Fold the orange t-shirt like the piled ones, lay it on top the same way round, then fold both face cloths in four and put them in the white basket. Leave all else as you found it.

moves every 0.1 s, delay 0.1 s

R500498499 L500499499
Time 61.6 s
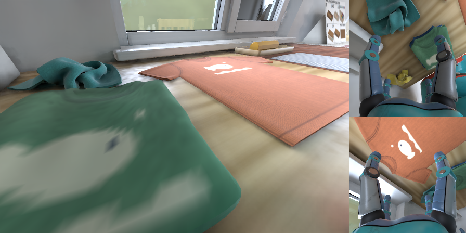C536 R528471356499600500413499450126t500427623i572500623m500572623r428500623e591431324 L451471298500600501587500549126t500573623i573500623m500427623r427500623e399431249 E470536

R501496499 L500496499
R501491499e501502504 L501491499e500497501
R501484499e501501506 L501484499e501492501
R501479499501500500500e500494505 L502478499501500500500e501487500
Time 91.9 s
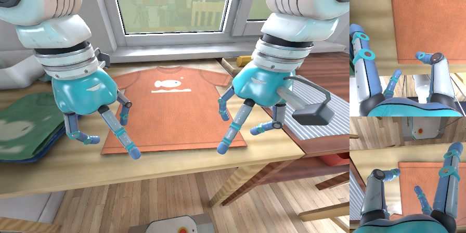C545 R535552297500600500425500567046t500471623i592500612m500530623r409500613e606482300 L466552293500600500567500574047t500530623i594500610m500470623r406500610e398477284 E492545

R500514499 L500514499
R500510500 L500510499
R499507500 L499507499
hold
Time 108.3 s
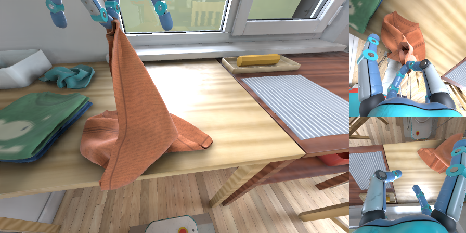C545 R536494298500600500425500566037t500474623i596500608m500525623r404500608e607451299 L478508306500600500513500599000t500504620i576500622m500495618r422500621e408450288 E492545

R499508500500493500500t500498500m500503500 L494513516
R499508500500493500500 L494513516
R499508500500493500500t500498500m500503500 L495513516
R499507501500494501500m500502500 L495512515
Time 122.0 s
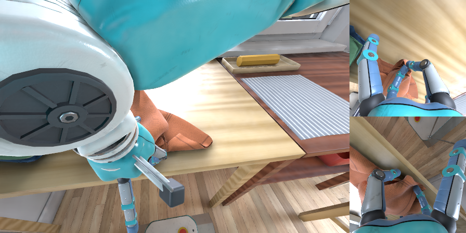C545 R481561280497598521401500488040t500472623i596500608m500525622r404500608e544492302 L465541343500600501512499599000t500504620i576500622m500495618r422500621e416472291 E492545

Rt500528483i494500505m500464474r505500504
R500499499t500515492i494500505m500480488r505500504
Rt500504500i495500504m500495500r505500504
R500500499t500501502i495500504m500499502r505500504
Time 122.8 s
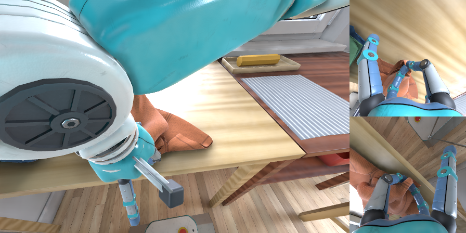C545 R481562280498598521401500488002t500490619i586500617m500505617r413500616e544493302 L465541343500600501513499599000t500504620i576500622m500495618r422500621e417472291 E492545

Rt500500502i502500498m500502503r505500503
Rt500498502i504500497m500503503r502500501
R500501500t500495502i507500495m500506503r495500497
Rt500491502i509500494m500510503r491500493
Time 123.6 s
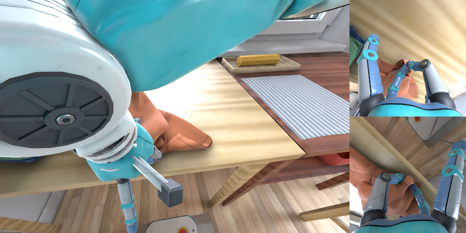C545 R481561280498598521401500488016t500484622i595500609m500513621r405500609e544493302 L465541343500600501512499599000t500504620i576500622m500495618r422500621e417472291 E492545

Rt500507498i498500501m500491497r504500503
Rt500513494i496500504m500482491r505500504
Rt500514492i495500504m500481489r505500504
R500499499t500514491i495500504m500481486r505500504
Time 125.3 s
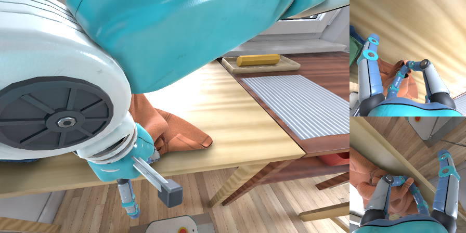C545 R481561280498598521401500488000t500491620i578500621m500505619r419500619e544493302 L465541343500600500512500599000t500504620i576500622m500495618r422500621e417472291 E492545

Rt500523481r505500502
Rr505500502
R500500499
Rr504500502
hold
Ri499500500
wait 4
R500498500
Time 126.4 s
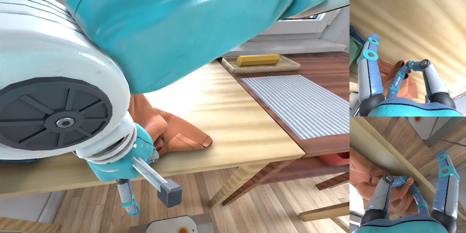C545 R480562280498598521401500488000t500492620i575500622m500505618r421500620e544493302 L465541343500600501512499599000t500504620i576500622m500495618r422500621e417472291 E492545

R501496500499499500500
R502494501498498499500
R502491502497498499500t500519486i499500501m500474478r505500502
R502489503497498500500t500514491i497500502m500481486r506500503
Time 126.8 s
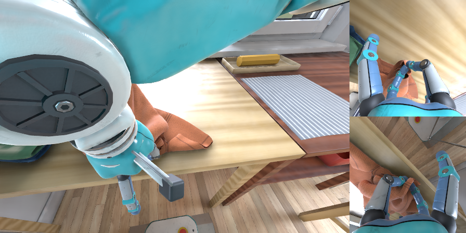C545 R481560280498598519401501486000t500492620i575500622m500505618r422500620e544492302 L465541343500600500512500599000t500504620i576500622m500495618r422500621e417472291 E492545

R503487503498498500500t500509495m500487492
R503487503498498499500i499500500r502500501
R503486503497498499500i501500499
R503486503497498499500i502500499r499500500
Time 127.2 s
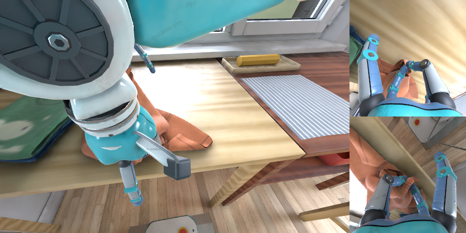C545 R482555282498599515401501483001t500491620i573500623m500506619r426500623e547489304 L465541343500600501512499599000t500504620i576500622m500495618r422500621e417472291 E492545

R503487504498498499500
R502489503498498500500
R502490502498498500500i501500500
R502492502
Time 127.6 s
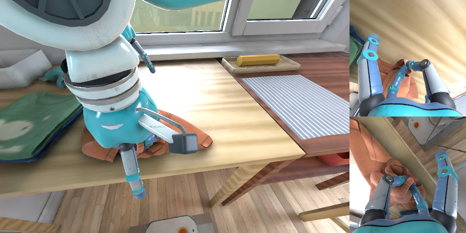C545 R483550283498599511402501480001t500491620i575500622m500506619r425500622e549486305 L465541343500600501512499599000t500504620i576500622m500495618r422500621e417472291 E492545

R501493501499499500500r500500499
hold
hold
hold
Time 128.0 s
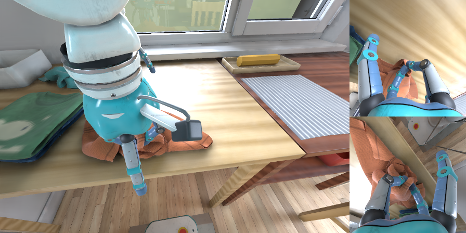C545 R484548284498599510402500479001t500491620i575500622m500506619r426500622e550485306 L465541343500600501512499599000t500504620i576500622m500495618r422500621e417472291 E492545

Rr499500500
R502498500500499499500 L500497499
R504495500499498499500 L499496498
R506492501499496500500 L497493497
R509490502499494500500 L496491496
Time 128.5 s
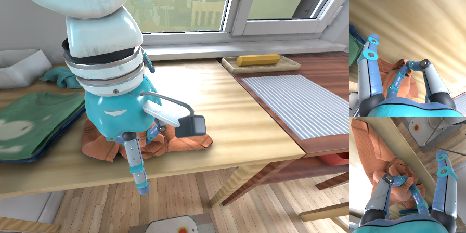C545 R485547284499600509403501477001t500491620i575500622m500506619r424500622e551484306 L465540343500600501513499599000t500504620i576500622m500495618r422500621e416472291 E492545

R512487503499492499500 L496489495
R514484504498491499500 L496488494
R514484504498490499500 L496487493
R514484504498490499500 L496486492
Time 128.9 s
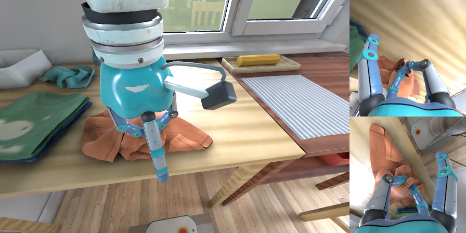C545 R490542286499600506406501465001t500491620i575500622m500506619r425500622e556480308 L463536341500600501512499599000t500504620i576500622m500495618r422500621e413469290 E492545

R515483504498490499500 L497485492
R515483504498490499500 L497485492499500500500
R515483504498490499500 L498485492
R514483504498490499500 L498485492
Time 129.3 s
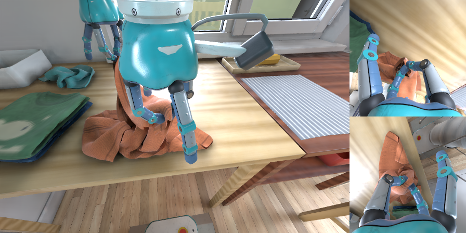C545 R496535287499600503413501451001t500491620i575500622m500506619r425500622e564475310 L461530338500600500513500599000t500504620i576500622m500495618r422500621e409466289 E492545

R515483504498490499500 L500485491
R515484504498490499500 L501485490
R515484504499490499500 L501484490
R515483505500490499500 L501484490500499500500
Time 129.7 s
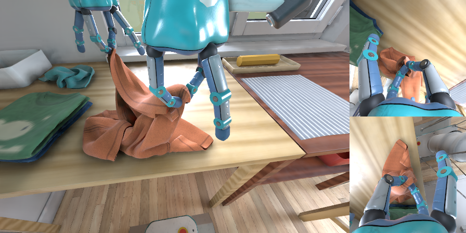C545 R503528289500600500421500438001t500491621i575500622m500506619r425500622e571471311 L461524334500600500513500599000t500504620i576500622m500495618r422500621e406462288 E492545

R515483505500491500500 L502484490
R515483505500491500500 L503483489500499500500
R516483505500490500500 L503483488
R515484505500490500500 L503483488500499500500
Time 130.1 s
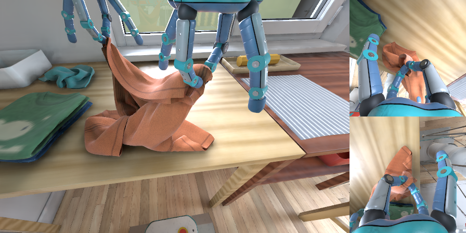C545 R509521292500600500431500428001t500491621i575500622m500505619r425500622e578466310 L462517330500600500511500599000t500504620i576500622m500495618r422500621e404458287 E492545

R515484505500491500500 L503483488
R515483505500491500500 L503482487
R514483504500491500500 L503482487499499500500
R513483504500491500500 L504482487
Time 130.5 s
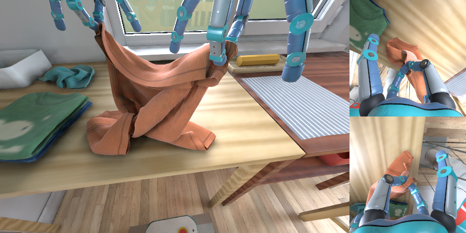C545 R516515294500600500442500419001t500491621i575500622m500505619r425500622e586462309 L463510324500600500511500599000t500504620i576500622m500495618r422500621e402454286 E492545

R513483505500490499500 L504482487500499500500
R511482504501490500500 L503482487
R510482503501491500500 L503482487500499500500
R510482503500492500500 L504481487
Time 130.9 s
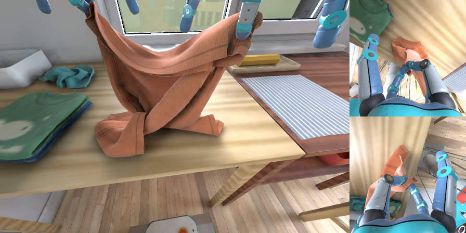C545 R521507296500600501455501411001t500491621i575500622m500505619r425500622e592458307 L464503319500600500509500600000t500504620i576500622m500495618r422500621e401450285 E492545

R509482503500493500500 L504481488
R508481503500493500500 L504481488500499500500
R508481503500493499500 L504481487
R508481503500494500500 L505481487
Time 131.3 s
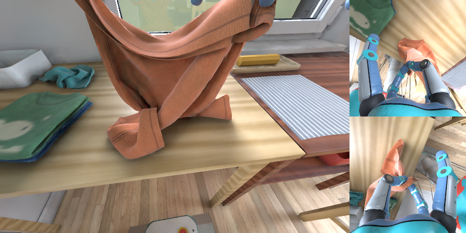C545 R525500298500600501465501406001t500491621i575500622m500505619r425500622e596454305 L466496314500600500508500600000t500504620i576500622m500495618r422500621e401446284 E492545

R508481503500494500500 L505481488500499500500
R508481502500493500500 L505481487
R507481502500493500500 L505480487
R506481502500493500500 L504480488500499500500
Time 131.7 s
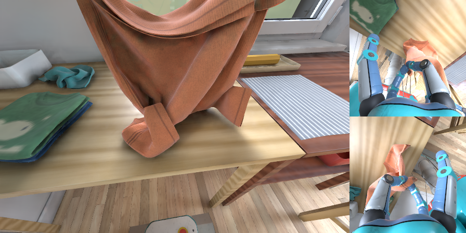C545 R528492299500600500475500403001t500491621i575500622m500505619r425500622e599450303 L468488309500600500507500600000t500504620i576500622m500495618r422500621e401441282 E492545

R505481502500493500500e504490496 L504480488
R505480501500493500500e504488495 L504480488
R505480500500494500500 L504480488500499500500
R504480500500494500500 L504480488
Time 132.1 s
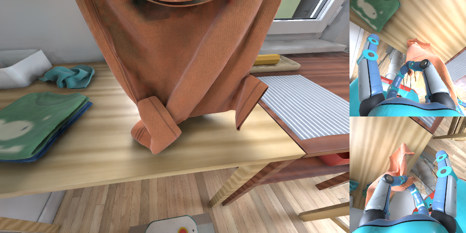C545 R531484300500600500485500401001t500491621i575500622m500505619r425500622e601446301 L470480304500600500506500600000t500504620i576500622m500495618r422500621e402436281 E492545

R503480500501495500500 L503480490
R503480499500496500500 L503480490500499500500
R503479499500496499500e501483494 L503479490
R503479499500496500500e502481492 L503478490500499500500
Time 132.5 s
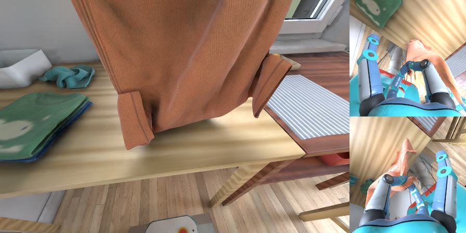C545 R532476300500600500492500400001t500491621i575500622m500505619r425500622e602443300 L471472299500600500505500600000t500504620i576500622m500495618r422500621e403432279 E492545

R502479498500497500500e501485494 L503479490
R502479498500497500500e500486494 L503479490500499500500
R502479498500497500500e500483492 L503479491
R502479497500497500500e500484492 L502479491500499500500
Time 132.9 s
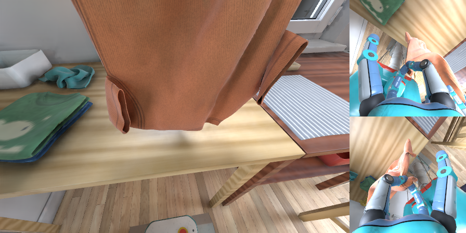C545 R533467300500600500497500400001t500491621i575500622m500505619r425500622e602435297 L472463295500600500504500600000t500504620i576500622m500495618r422500621e404427277 E492545

R501480497500497500500 L502479491
R501482497500497500500e499490495 L502482492500499501500
R501485498500497500500e500489494 L502486494
R501488498e500489494 L501488496500499500500
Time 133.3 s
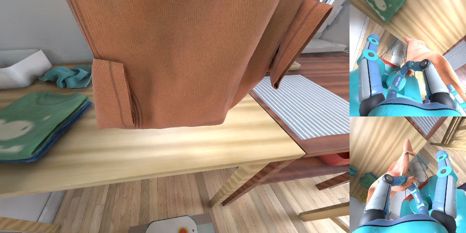C545 R534459299500600500502500400001t500491621i575500622m500505619r425500622e602429294 L473455292499600500503500600000t500504620i576500622m500495618r422500621e406422275 E492545

R500492498501499500500e500492495 L501492497
L500496498
hold
hold
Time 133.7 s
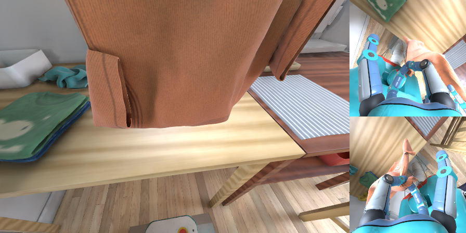C545 R534457299500600501503501400001t500491621i575500622m500505619r425500622e602426292 L473453291500600500502500600000t500504620i576500622m500495618r422500621e406421275 E492545

hold
hold
hold
hold
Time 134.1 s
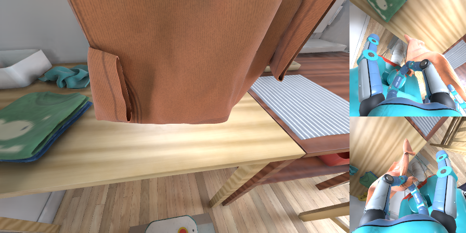C545 R534457299500600501503501400001t500491621i575500622m500505619r425500622e602426292 L473453291500600500502500600000t500504620i576500622m500495618r422500621e406421275 E492545

hold
hold
hold
hold
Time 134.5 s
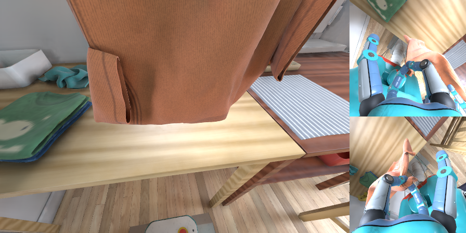C545 R534457299500600501503501400001t500491621i575500622m500505619r425500622e602426292 L473453291500600500502500600000t500504620i576500622m500495618r422500621e406421275 E492545

hold
hold
hold
hold
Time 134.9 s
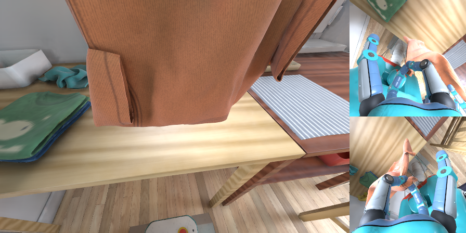C545 R534457299500600501503501400001t500491621i575500622m500505619r425500622e602426292 L473453291500600500502500600000t500504620i576500622m500495618r422500621e406421275 E492545

hold
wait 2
R501500497 L500499497
R501502496 L500500496
R501503494 L501500494
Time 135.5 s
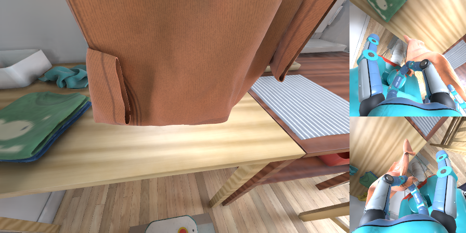C545 R534457298500600501503501400001t500491621i575500622m500505619r425500622e602426292 L473453291500600500502500600000t500504620i576500622m500495618r422500621e406421274 E492545

R501504493499499500500 L501500493500499500500
R501506492 L500501491
R502507490500499500500 L500502490500499500500
R502507489 L500501490500498500500
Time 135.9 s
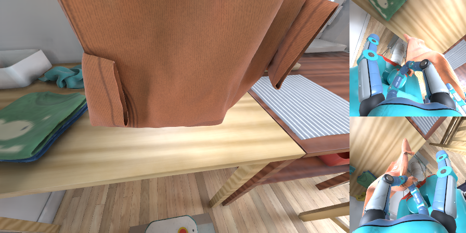C545 R534460296500600500504500400001t500491621i575500622m500505619r425500622e603427292 L473454288500600500501500600000t500504620i576500622m500495618r422500621e405421274 E492545

R502507490500499500500 L501501490
R501507490 L501501490500499500500
R501507490 L500502490500499500500
R501507490500499500500 L500502490
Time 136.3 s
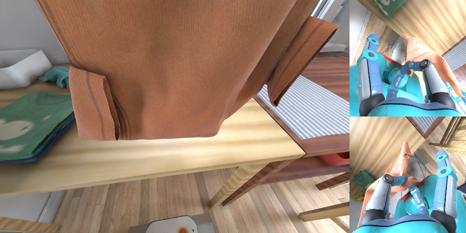C545 R535463292500600500505500400001t500491621i575500622m500505619r425500622e605428292 L473455285500600500499500600000t500504620i576500622m500495618r422500621e404420273 E492545

R502507490 L501502489500499500500
R502507490500499500500 L501501489499498500500
R502507490 L501501490
R501507490499499500500 L500501491500499500500
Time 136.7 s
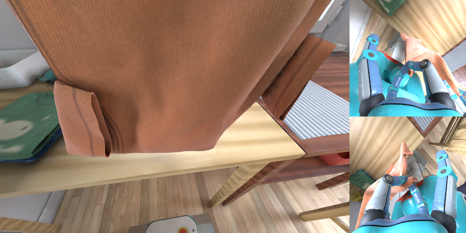C545 R535467288500600500507500400001t500491621i575500622m500505619r425500622e606429291 L474456280500600500497500600000t500504620i576500622m500495618r422500621e404420273 E492545

R501507490 L500502490
R501506491500499500500 L500501491500499500500
R502505492 L501501492
R501504494e502498498 L501500493500499500500
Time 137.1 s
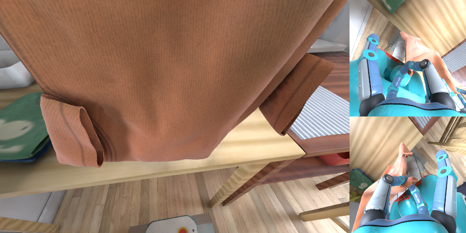C545 R536471284500600500508500400001t500491621i575500622m500505619r425500622e606429292 L474458277500600500496500600000t500504620i576500622m500495618r422500621e403419272 E492545

R500502496 L500500495
R500500497
L500499499
hold
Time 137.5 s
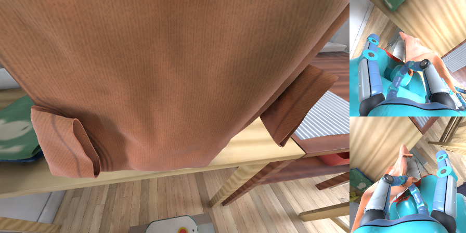C545 R536473282500600500508500400001t500491621i575500622m500505619r425500622e607429291 L474458275500600500495500600000t500504620i576500622m500495618r422500621e403419272 E492545

hold
hold
hold
hold
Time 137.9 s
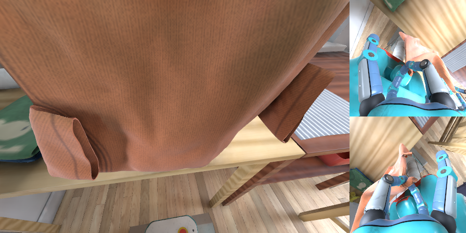C545 R536472282500600500508500400001t500491621i575500622m500505619r425500622e607429291 L474458275500600500495500600000t500504620i576500622m500495618r422500621e403419272 E492545

hold
hold
hold
hold
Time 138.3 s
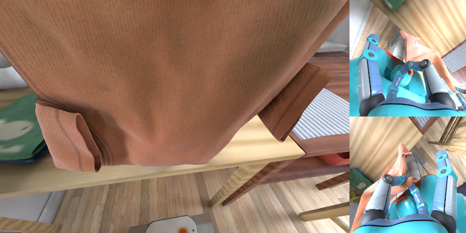C545 R536472282500600500508500400001t500491621i575500622m500505619r425500622e607429291 L474458275500600500495500600000t500504620i576500622m500495618r422500621e403419272 E492545

hold
hold
hold
hold
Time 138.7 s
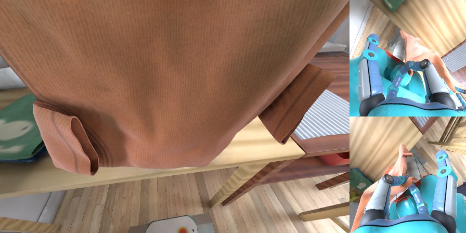C545 R536472282500600500508500400001t500491621i575500622m500505619r425500622e607429291 L474458275500600500495500600000t500504620i576500622m500495618r422500621e403419272 E492545

hold
hold
hold
hold
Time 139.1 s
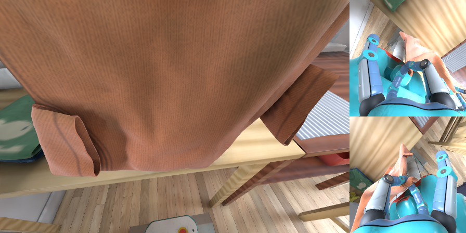C545 R536472282500600500508500400001t500491621i575500622m500505619r425500622e607429291 L474458275500600500495500600000t500504620i576500622m500495618r422500621e403419272 E492545

hold
hold
hold
hold
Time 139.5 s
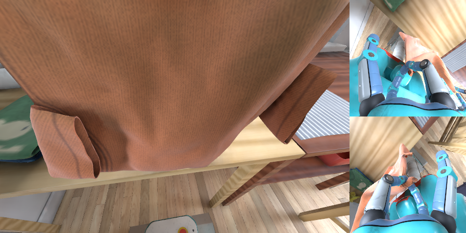C545 R536472282500600500508500400001t500491621i575500622m500505619r425500622e607429291 L474458275500600500495500600000t500504620i576500622m500495618r422500621e403419272 E492545

hold
hold
hold
hold
